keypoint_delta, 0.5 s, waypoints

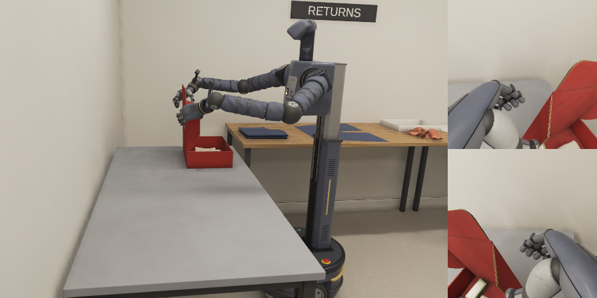R -207 319 2233, 22 57 -79, -96 0 -27, 65, tips 15 7 124, 21 87 125, 4 87 125, -13 88 122, -28 90 109. L -138 320 1792, -3 57 82, 100 0 4, 66, tips 15 -7 124, 21 -88 126, 4 -87 125, -13 -88 122, -28 -90 109. Base. Camera 586, 1 25 97, 100 -3 0

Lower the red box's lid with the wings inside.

R483501423541500545560500501t500500500i500500500m500499500r500500500l500500500 L460500566557499470553500520t500501500m500500500r500499500l500500500
